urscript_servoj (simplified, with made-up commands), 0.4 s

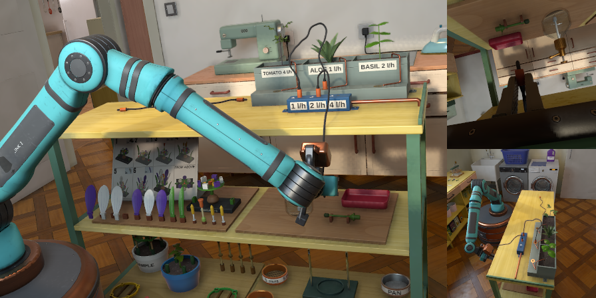R joints 103 45 84 74 70 -124, 41 -954 617, 85 -31 -43, 34 94 1, 13. Camera -1193 -822 1154, 95 9 -31, 4 -99 -14
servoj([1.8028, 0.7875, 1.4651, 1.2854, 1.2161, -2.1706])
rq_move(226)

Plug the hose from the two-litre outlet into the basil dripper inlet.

servoj([1.8026, 0.7821, 1.4624, 1.2825, 1.2183, -2.1623])
rq_move(255)
